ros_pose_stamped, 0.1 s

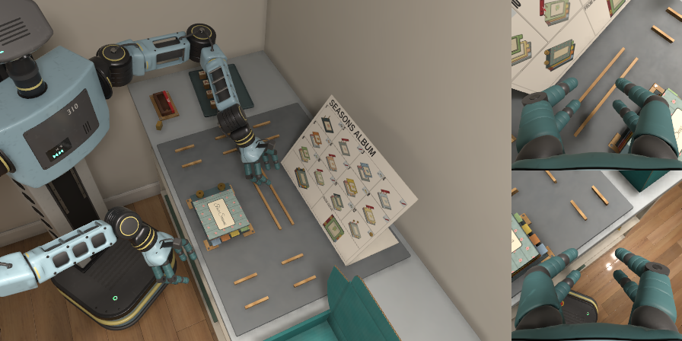R 529 -66 111, 54 19 -82, 34 -94 0, 50, tips 19 -33 131, 19 33 131, -19 33 131, -19 -33 131. L 550 322 110, 55 6 -83, 11 -99 0, 50, tips 18 33 131, 19 -34 131, -19 -33 131, -19 33 131. Base. Camera 903 -374 1132, -30 53 -79, 84 54 4
right_pose: {position: {x: 0.5289, y: -0.0658, z: 0.1106}, orientation: {x: -0.940, y: -0.166, z: -0.295, w: 0.051}}
right_gripper: {position: 0.0499}
right_thumb: {thumb_x: 0.0187, thumb_y: -0.0333, thumb_z: 0.1310}
right_index: {index_x: 0.0186, index_y: 0.0328, index_z: 0.1314}
right_middle: {middle_x: -0.0186, middle_y: 0.0333, middle_z: 0.1313}
right_ring: {ring_x: -0.0186, ring_y: -0.0333, ring_z: 0.1313}
left_pose: {position: {x: 0.5500, y: 0.3220, z: 0.1098}, orientation: {x: -0.955, y: -0.054, z: -0.290, w: 0.015}}
left_gripper: {position: 0.0505}
left_thumb: {thumb_x: 0.0184, thumb_y: 0.0331, thumb_z: 0.1308}
left_index: {index_x: 0.0186, index_y: -0.0336, index_z: 0.1307}
left_middle: {middle_x: -0.0186, middle_y: -0.0330, middle_z: 0.1306}
left_ring: {ring_x: -0.0186, ring_y: 0.0326, ring_z: 0.1308}
base: {forward: 0.0000, left: 0.0000, turn_left: 0.000}

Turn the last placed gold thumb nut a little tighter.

right_pose: {position: {x: 0.5288, y: -0.0658, z: 0.1108}, orientation: {x: -0.940, y: -0.167, z: -0.295, w: 0.051}}
right_thumb: {thumb_x: 0.0187, thumb_y: -0.0332, thumb_z: 0.1306}
right_index: {index_x: 0.0186, index_y: 0.0332, index_z: 0.1313}
right_middle: {middle_x: -0.0186, middle_y: 0.0331, middle_z: 0.1313}
right_ring: {ring_x: -0.0186, ring_y: -0.0333, ring_z: 0.1314}
left_pose: {position: {x: 0.5522, y: 0.3238, z: 0.1101}, orientation: {x: -0.951, y: -0.081, z: -0.299, w: 0.025}}
left_gripper: {position: 0.0501}
left_thumb: {thumb_x: 0.0185, thumb_y: 0.0329, thumb_z: 0.1308}
left_index: {index_x: 0.0186, index_y: -0.0333, index_z: 0.1307}
left_middle: {middle_x: -0.0186, middle_y: -0.0328, middle_z: 0.1307}
left_ring: {ring_x: -0.0186, ring_y: 0.0330, ring_z: 0.1308}
